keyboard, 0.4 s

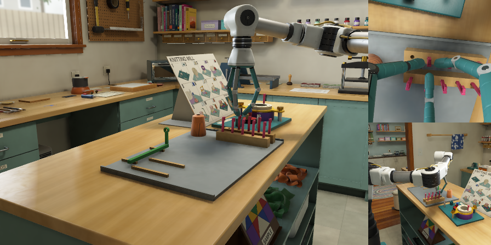R 180 216 1073, 0 100 0, 55 0 -84, 18, tips 0 -15 200, 13 7 199, -13 7 200. Camera 311, 0 23 97, 100 1 0

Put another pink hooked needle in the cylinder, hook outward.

> a1 f13 w1
